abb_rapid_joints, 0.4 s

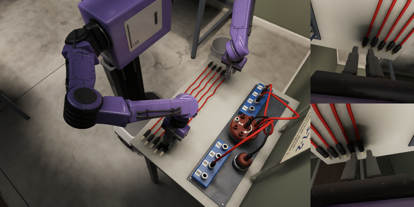R joints 106 38 55 109 52 103 -56, 463 -232 59, 2 -42 -91, 100 5 0, 21. L joints 133 21 26 112 94 70 -44, 447 241 82, -4 34 -94, -99 -12 0, 21. Torso joints 783. Base. Camera 645 -455 867, -37 34 -86, 73 69 -4
T_ROB_R: MoveAbsJ [106.1,37.7,55.0,108.5,51.8,102.8,-56.0], vmax, fine, tool0;
T_ROB_R: g_MoveTo 21.0;
T_ROB_L: MoveAbsJ [133.2,20.5,25.9,112.1,94.4,69.5,-43.7], vmax, fine, tool0;
T_ROB_L: g_MoveTo 21.0;
Set_torso [783.1];
Set_base [0.0,0.0,0.0];

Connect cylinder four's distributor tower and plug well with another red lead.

T_ROB_R: MoveAbsJ [105.9,37.6,55.0,108.4,51.8,102.7,-55.9], vmax, fine, tool0;
T_ROB_L: MoveAbsJ [130.5,15.7,23.8,112.9,91.0,67.4,-40.1], vmax, fine, tool0;
Set_torso [784.4];
